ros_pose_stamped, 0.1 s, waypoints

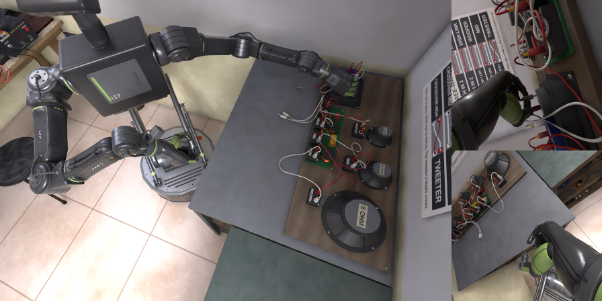R 373 160 174, -52 70 -49, 77 15 -62, 11, tips 18 28 107, 18 65 107, 7 44 74, -10 40 66, -22 39 59. L 340 830 85, 8 90 -43, -100 6 -5, 0, tips 17 -35 106, 19 -55 108, 7 -44 64, -10 -42 57, -22 -41 52. Base. Camera 775 176 807, -46 9 -88, 36 93 -9
right_pose: {position: {x: 0.3731, y: 0.1597, z: 0.1737}, orientation: {x: -0.652, y: -0.563, z: -0.038, w: 0.506}}
right_gripper: {position: 0.0111}
right_thumb: {thumb_x: 0.0176, thumb_y: 0.0284, thumb_z: 0.1069}
right_index: {index_x: 0.0176, index_y: 0.0653, index_z: 0.1073}
right_middle: {middle_x: 0.0066, middle_y: 0.0436, middle_z: 0.0739}
right_ring: {ring_x: -0.0101, ring_y: 0.0403, ring_z: 0.0659}
right_little: {little_x: -0.0216, little_y: 0.0394, little_z: 0.0593}
left_pose: {position: {x: 0.3398, y: 0.8300, z: 0.0854}, orientation: {x: -0.589, y: 0.608, z: 0.350, w: 0.401}}
left_gripper: {position: 0.0000}
left_thumb: {thumb_x: 0.0171, thumb_y: -0.0355, thumb_z: 0.1061}
left_index: {index_x: 0.0186, index_y: -0.0554, index_z: 0.1077}
left_middle: {middle_x: 0.0069, middle_y: -0.0442, middle_z: 0.0642}
left_ring: {ring_x: -0.0103, ring_y: -0.0423, ring_z: 0.0570}
left_little: {little_x: -0.0215, little_y: -0.0414, little_z: 0.0516}
base: {forward: 0.0000, left: 0.0000, turn_left: 0.000}

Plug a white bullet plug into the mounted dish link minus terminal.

right_pose: {position: {x: 0.3732, y: 0.1608, z: 0.1740}, orientation: {x: -0.652, y: -0.563, z: -0.037, w: 0.506}}
right_gripper: {position: 0.0118}
right_thumb: {thumb_x: 0.0175, thumb_y: 0.0279, thumb_z: 0.1065}
right_index: {index_x: 0.0176, index_y: 0.0652, index_z: 0.1073}
right_middle: {middle_x: 0.0066, middle_y: 0.0436, middle_z: 0.0732}
right_ring: {ring_x: -0.0102, ring_y: 0.0404, ring_z: 0.0658}
right_little: {little_x: -0.0211, little_y: 0.0395, little_z: 0.0594}
left_pose: {position: {x: 0.3398, y: 0.8300, z: 0.0694}, orientation: {x: -0.589, y: 0.609, z: 0.350, w: 0.399}}
left_gripper: {position: 0.0011}
left_thumb: {thumb_x: 0.0206, thumb_y: -0.0528, thumb_z: 0.0961}
left_index: {index_x: 0.0226, index_y: -0.0395, index_z: 0.0968}
left_middle: {middle_x: 0.0069, middle_y: -0.0454, middle_z: 0.0631}
left_ring: {ring_x: -0.0101, ring_y: -0.0430, ring_z: 0.0562}
left_little: {little_x: -0.0215, little_y: -0.0415, little_z: 0.0511}
base: {forward: 0.0000, left: 0.0000, turn_left: -0.001}
